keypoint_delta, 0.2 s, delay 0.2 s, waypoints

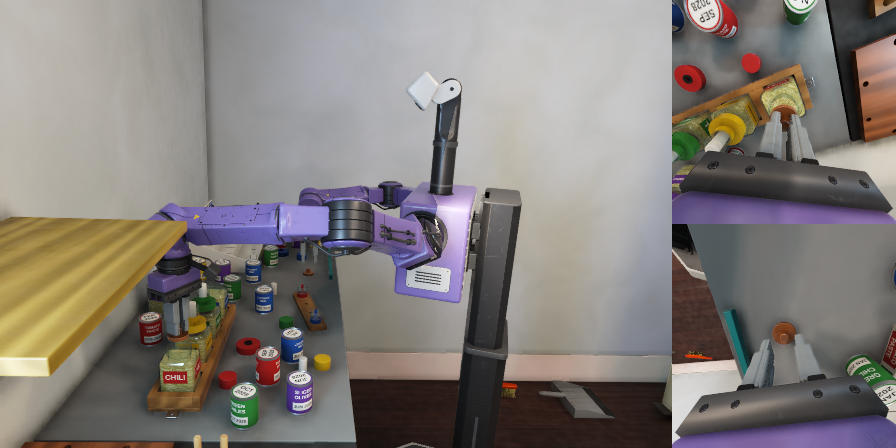R -75 567 1622, 0 100 0, -99 0 -13, 31. L -304 466 891, 0 100 0, -50 0 -87, 13. Base. Camera 627, 1 26 97, 100 -4 0

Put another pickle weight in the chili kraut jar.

R499526501500499499500499500 L500526500502500504498500497 B500500500
